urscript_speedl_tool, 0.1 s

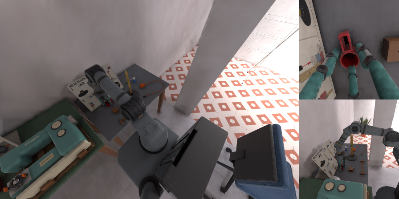R -422 850 539, 0 100 1, 100 0 -6, 47. Camera 878, 0 82 57, 100 0 0

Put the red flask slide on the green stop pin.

speedl(in_tool([0.000, 0.000, 0.000, 0.00, 0.00, 0.00]), a=5)
rq_move(196)
